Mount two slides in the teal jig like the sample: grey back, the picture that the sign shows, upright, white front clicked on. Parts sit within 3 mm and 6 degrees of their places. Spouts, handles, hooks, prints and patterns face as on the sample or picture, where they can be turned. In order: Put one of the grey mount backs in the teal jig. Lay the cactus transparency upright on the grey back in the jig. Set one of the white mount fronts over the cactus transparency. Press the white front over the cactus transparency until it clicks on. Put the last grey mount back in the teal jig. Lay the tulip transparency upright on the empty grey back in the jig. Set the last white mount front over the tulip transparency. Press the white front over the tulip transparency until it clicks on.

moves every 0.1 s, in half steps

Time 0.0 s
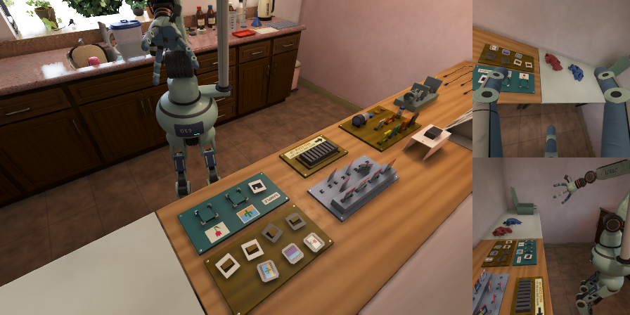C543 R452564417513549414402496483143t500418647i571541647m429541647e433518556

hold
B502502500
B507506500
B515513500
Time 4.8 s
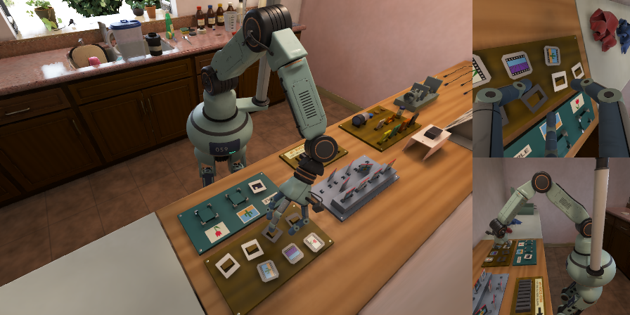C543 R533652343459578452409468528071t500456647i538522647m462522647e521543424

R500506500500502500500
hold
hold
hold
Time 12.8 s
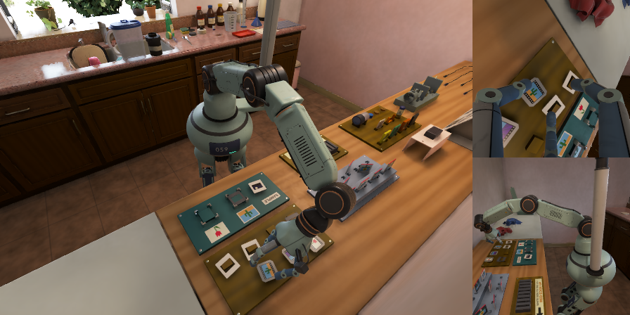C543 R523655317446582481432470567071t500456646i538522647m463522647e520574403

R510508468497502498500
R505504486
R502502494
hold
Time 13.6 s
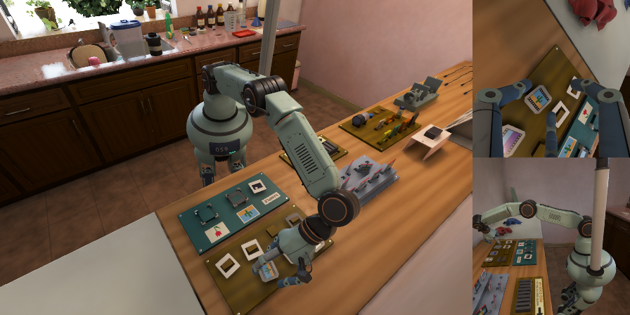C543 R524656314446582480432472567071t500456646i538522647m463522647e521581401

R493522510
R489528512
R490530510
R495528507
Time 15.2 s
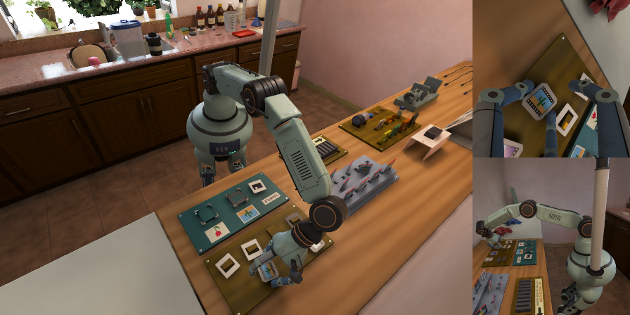C543 R522666316446582480432472567063t500461646i534520647m466519647e521581401

Rt500505500i496497500m504498500
Rt500501500i498498499m502499499
hold
Rm501499500
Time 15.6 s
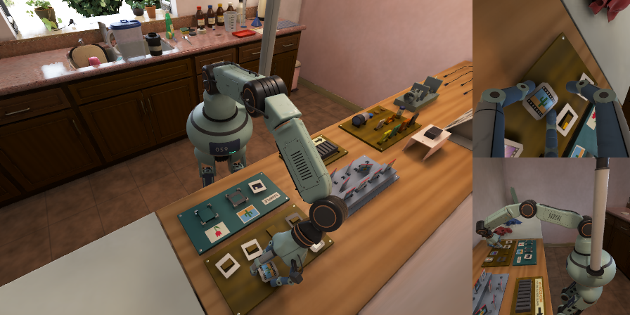C543 R522666316446582480432472567058t500462647i531518646m469518646e521581401

R499490502i500501501m499500501
R498476503t500501500
R493468522500496500500
R486468541502488501500
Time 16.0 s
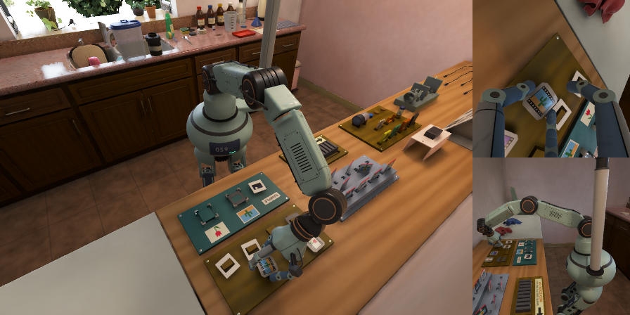C543 R521661319447582479430472566059t500462647i531518647m467519647e520575403

R479472559500472500500
R475480568500456500500
R475486572500446500500
R476492571503440499500
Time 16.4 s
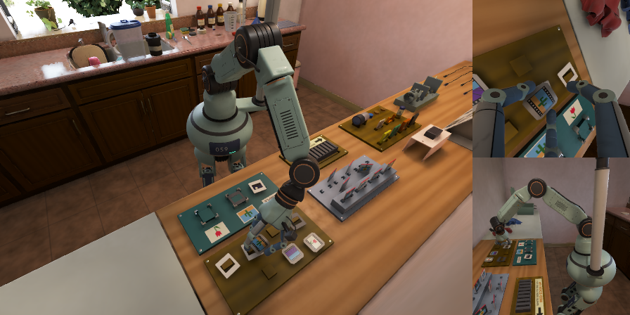C543 R516657333457581461412472538059t500463647i531519647m467519647e515551414

R476496571503436499500
R477500569502438501500
R480502564502444501500
R483502556503450499500
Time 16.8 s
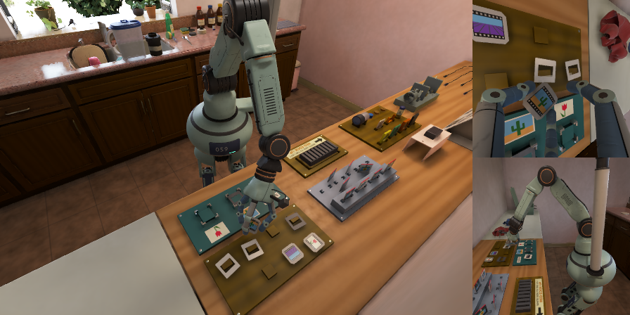C543 R512657347477581446404471496059t500463647i531519647m467519647e507536425

R486502549503456499500
R488504543500462500500
R488504535500466500500
R489504534503468499500
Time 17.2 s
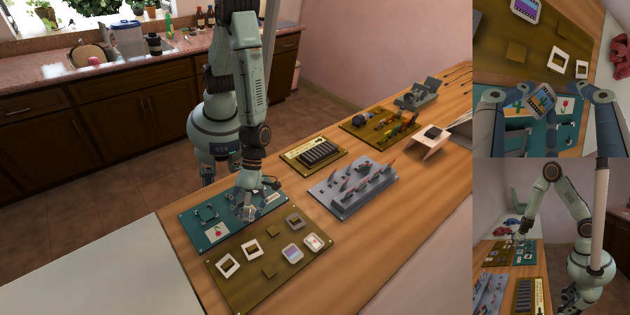C543 R510657356493582443409471470059t500463647i531519647m467519647e501530430

R490502532500470500500
R490504532500472500500
R491502530500470500500
R490504532500468500500
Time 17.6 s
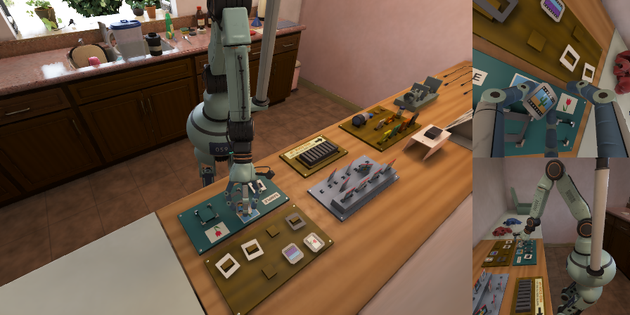C543 R508658363506582442418471450059t500463647i531519647m467519647e496528432

R491504535500468500500
R491506535500466500500
R490508539500462500500
R490510544501460498500
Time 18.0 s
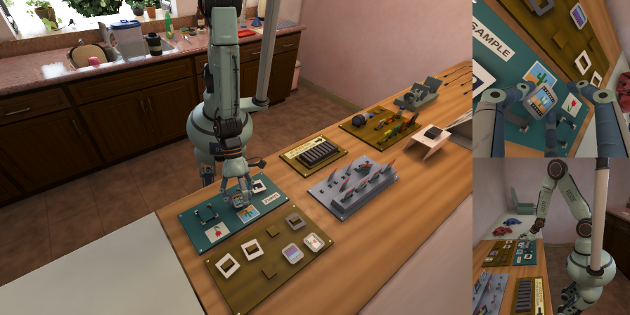C543 R506659370518582445432471433059t500463647i531519647m467519647e491526433

R489510541503462499500
R491510535502468501500
R496508524500478500500
R498506513501486498500
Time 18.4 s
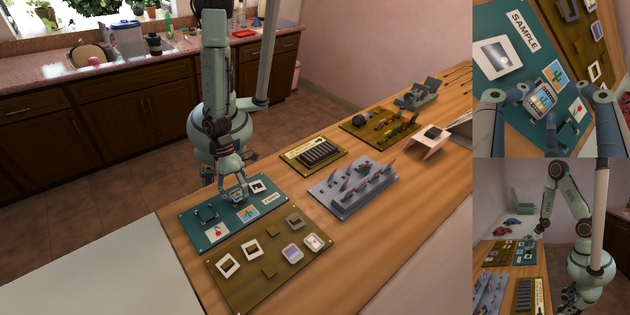C543 R505661377530582451448471419059t500463647i531519647m467519647e487526432

hold
hold
hold
hold
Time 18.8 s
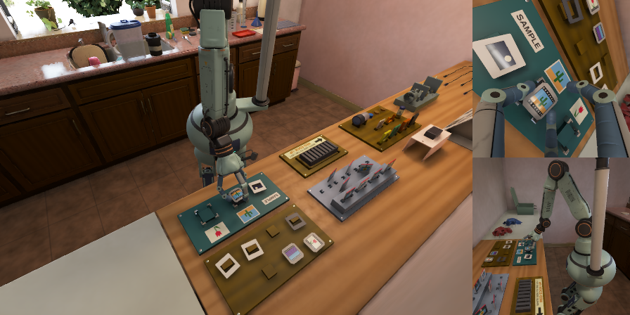C543 R505662378532582453451472418059t500463647i531519647m467519647e486527432

hold
R499506502
R496512502
R497514501
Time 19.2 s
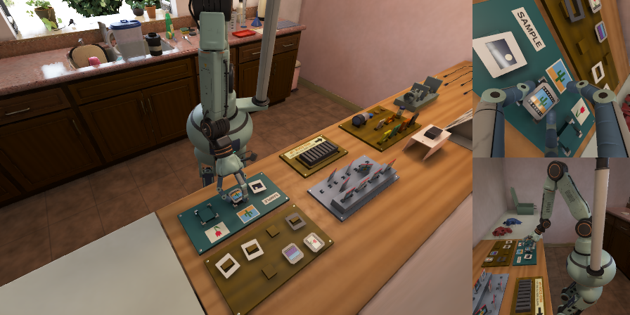C543 R504663378532582453450472418059t500463647i531519647m467519647e486528431

R498516499
R500514500
R500508500
hold
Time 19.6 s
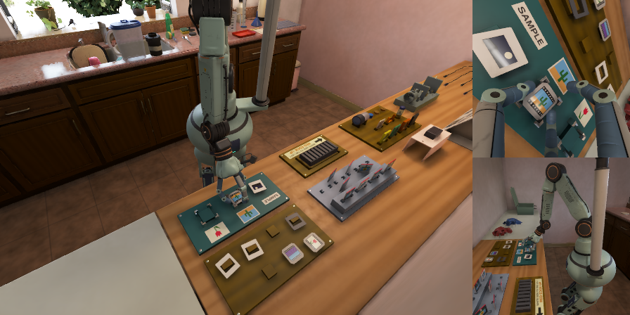C543 R504665378532582453451472418059t500463647i531519647m467519647e486530428

R500502500m501500500
hold
hold
hold
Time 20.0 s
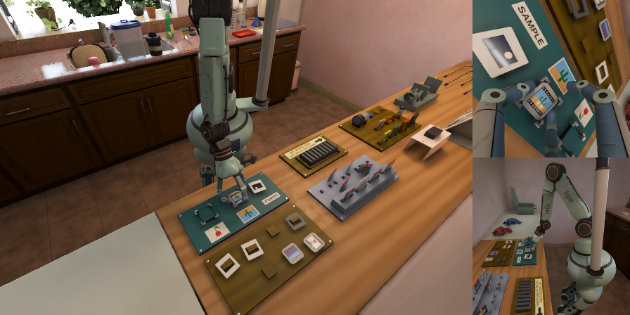C543 R504666378532582453451472418059t500463647i531519647m468520647e486530428

Rt500493500i507504499m494503499
Rt500492500i507503499m493503499
Rt500494500m495502499
Rt500499500i502501500
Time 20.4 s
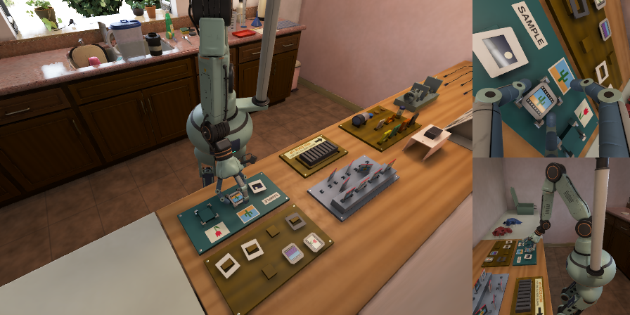C543 R504666378532582453451472418072t500456647i537521646m462522646e486530428

hold
hold
R500488500
R501476496499502502500
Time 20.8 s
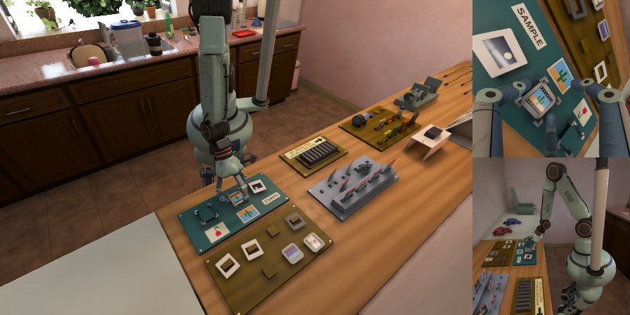C543 R504664378532582452450472418072t500456647i538522647m462522646e486529429

R507464478
R515458457500502500500
R524462429500506500500
R529472408500508500500
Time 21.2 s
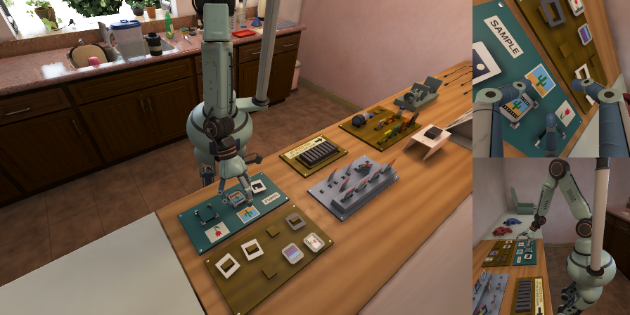C543 R508656367530582451448471420072t500456647i538522647m462522646e487526434

R533480399500510500500
R533486399500510500500
R534494400498510499500
R533502402498510499500
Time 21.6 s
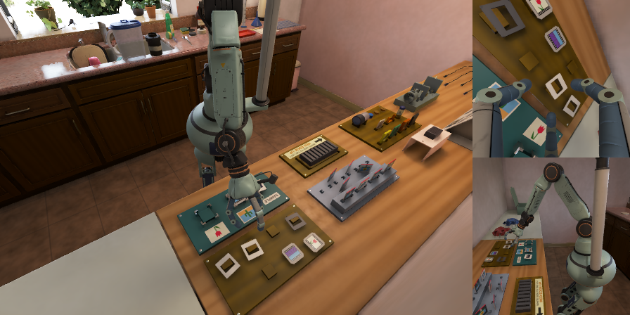C543 R515654345526582449442471424072t500456647i538522647m462522646e492530427

R524508419500508500500
R520510436500508500500
R511508462
R506506480498502499500
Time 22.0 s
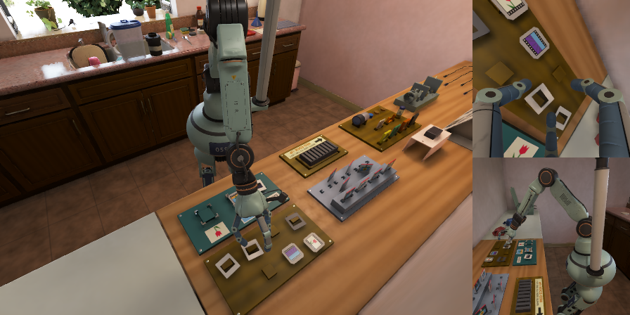C543 R519656333524582448439472426072t500456647i538522647m462522646e494537420

R503502492
hold
hold
hold
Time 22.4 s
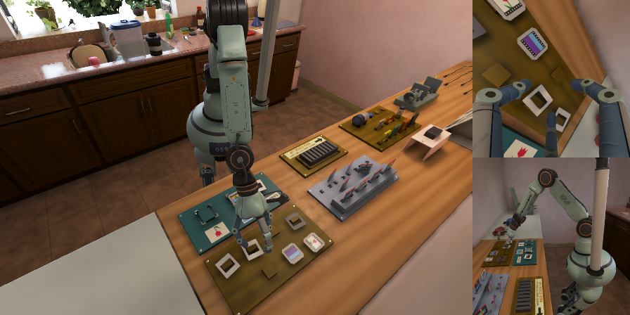C543 R519656333524582448439471426072t500456647i538522647m462522646e495538419

hold
R492512494
R485524490500498500500
R485530487
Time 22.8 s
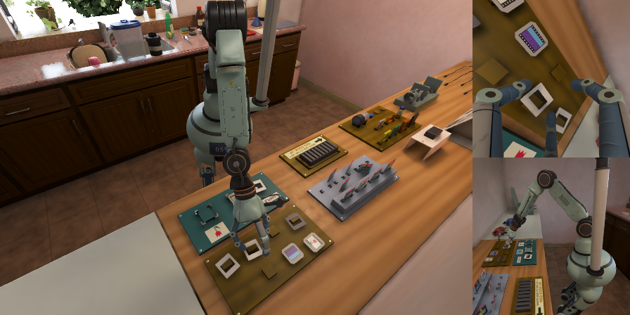C543 R517659331525582448439471426072t500456647i538522647m462522646e494539417

R485530490500498500500
R492526494
R497522498
R500516500
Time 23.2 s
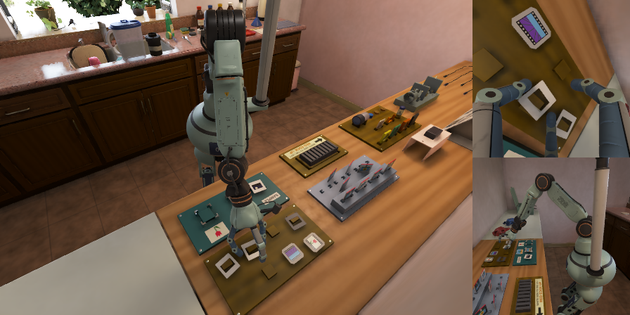C543 R515665330525582448440471426072t500456647i538522647m462522646e493543414

R500510500
hold
R500502500
hold
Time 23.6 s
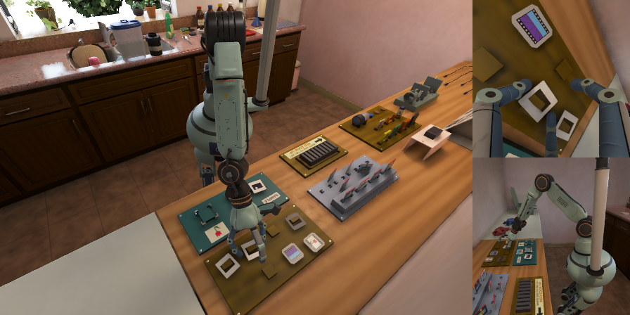C543 R515666330525582448440471426072t500456647i538522647m462522646e493544413

hold
Rt500505500i496497500m504498500
R500502500
Rt500505500i496497500m504498500
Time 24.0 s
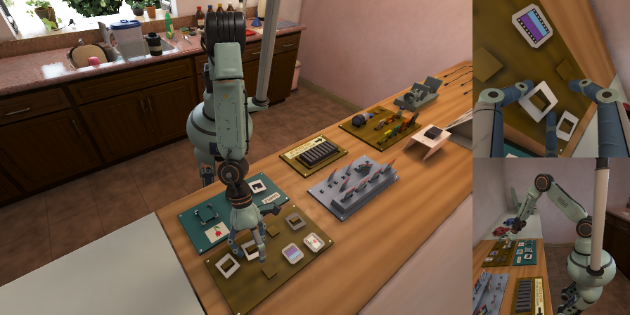C543 R516666330525582448440471426065t500460647i535520647m465521646e493544413

Rt500505500i495498500m504498500
Ri496498500m504498500
Rt500503500m504497500
Ri498499499m501498499
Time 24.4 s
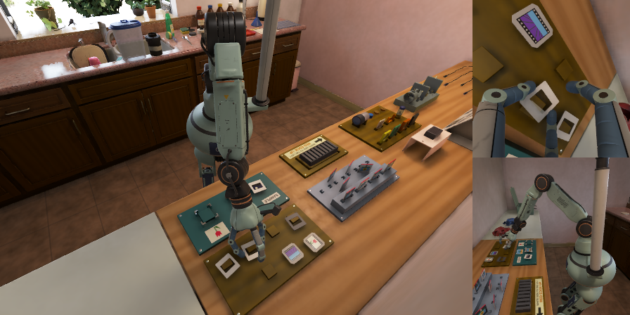C543 R516666330525582448440471426058t500463647i531518647m468520647e493545413

R500492500t500502499
R499484502
R496472517m501498500
R492464533
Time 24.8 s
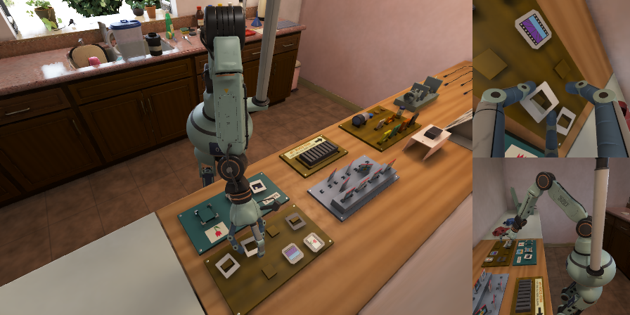C543 R515662332525582448440471426057t500464646i529517646m467520646e493542415

R486464556500496500500
R481476577500494500500
R479486587500492500500
R480496590500492500500
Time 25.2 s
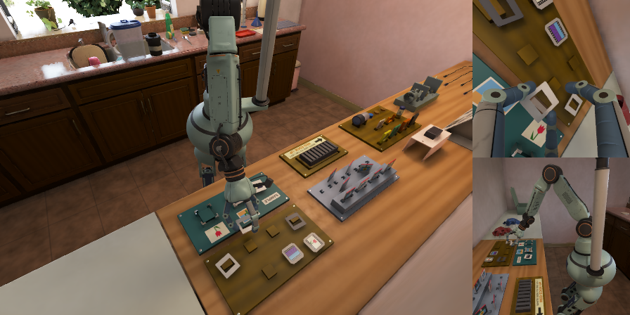C543 R511657349527582449443471423057t500464646i529517646m467520646e490532425

R481502589502492501500
R479506587502492501500
R479510587501490498500
R481514584501492498500
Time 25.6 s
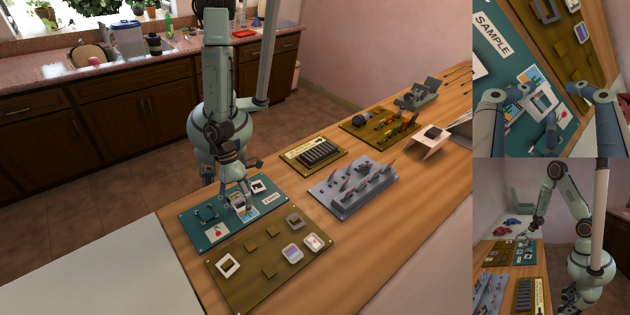C543 R507658365530582450447471420057t500464646i529517646m467520646e488527431

R484516569502494501500
R488516553502494501500
R493514532
R496510517
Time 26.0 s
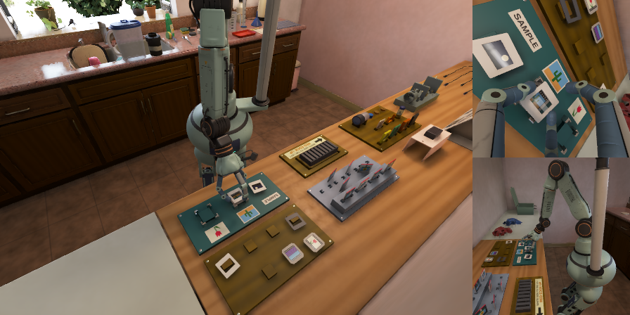C543 R504661377532582452451471418057t500464646i529517646m467520646e486527432

hold
hold
hold
hold
